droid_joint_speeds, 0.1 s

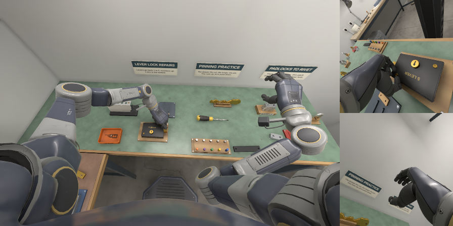R joints -37 17 89 123 50 -66 -53, 479 -358 355, 77 -4 -64, 64 -3 77, 50, tips 15 14 124, 21 79 126, 4 79 125, -12 80 122, -28 82 109. L joints 20 68 -116 49 -50 65 66, 451 80 32, 0 0 -100, 61 79 0, 7, tips 17 -32 106, 18 -65 107, 6 -43 73, -10 -40 64, -21 -39 58. Torso joints 772. Base. Head 3 58. Camera 103 4 739, 53 3 -85, 5 -100 0

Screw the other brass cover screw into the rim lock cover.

[-0.02, -0.03, 0.02, -0.02, 0.02, 0.03, 0.00, 0.48, 0.000, 0.000, 0.000, 0.000, 0.000, 0.000, 0.000, 0.000, 0.000, 0.000, 0.000, 0.000, 0.000, 0.000, 0.000, 0.64, 0.25, -0.61, 1.11, 0.12, -1.83, 1.79, 0.99, -0.001, -0.030, -0.011, 0.003, 0.021, -0.011, 0.000, -0.002, -0.025, 0.000, 0.001, -0.025, 0.001, 0.000, -0.029, 0.005, 0.000, 0.000, 0.00, 0.00, 0.00]
